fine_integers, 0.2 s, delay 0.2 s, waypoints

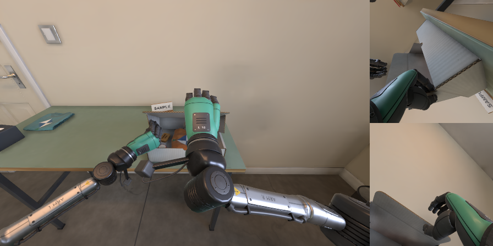R 515 -21 264, 91 -2 -41, 41 1 91, 36, tips 15 21 125, 21 72 125, 4 73 125, -13 72 122, -28 74 109. L 615 129 130, 99 6 11, -5 100 -8, 0, tips 16 -38 124, 21 -52 126, 4 -52 126, -12 -51 122, -28 -50 110. Base. Head 0 22. Camera 186 0 442, 83 0 -56, 0 -100 0
51510,-2106,26358,15153,15031,9534,3608,1523,2127,12452,2102,7204,12492,436,7266,12510,-1304,7249,12156,-2773,7439,10946,61535,12915,12961,-1015,14584,-178,0,1559,-3817,12444,2084,-5188,12554,419,-5151,12597,-1230,-5064,12193,-2765,-4993,10967,0,0,0,15,3823

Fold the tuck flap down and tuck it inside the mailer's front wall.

52536,-2115,25665,14985,14974,9542,2602,1523,2727,12452,2102,6904,12492,436,6766,12510,-1204,6749,12156,-2773,6939,10946,61526,12844,13063,-1100,14579,-319,0,1822,-5389,11862,2097,-4774,12393,423,-4759,12367,-1223,-4574,11940,-2767,-4693,10867,-44,-1,0,-11,3843
